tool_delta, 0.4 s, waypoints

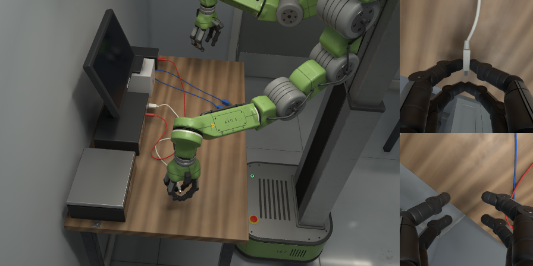R 75 961 1402, 1 100 0, -75 1 -66, 41, tips 19 -29 147, 18 29 146, -18 29 146, -18 -29 146. L 0 1013 705, -5 100 -4, 96 6 27, 3, tips 18 9 146, 18 -10 146, -18 -7 146, -18 3 146. Base. Camera 1086, 4 73 68, 100 -6 0

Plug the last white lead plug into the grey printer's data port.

R500499499500500500501t500500500i500500500m500500500r500500500 L549521489525478558497t500487494i500520490m500518491r500481490 B500500500
